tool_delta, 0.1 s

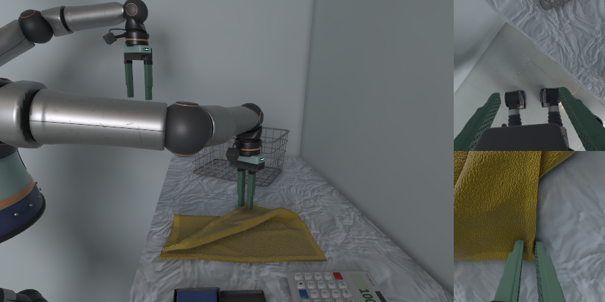R 59 346 754, 0 100 -1, -82 1 57, 15. L -257 89 935, 0 100 0, 76 0 -64, 80. Camera 361, 1 26 96, 100 -3 0

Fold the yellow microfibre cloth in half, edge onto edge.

R500496504499500500493 L501500500500500500500
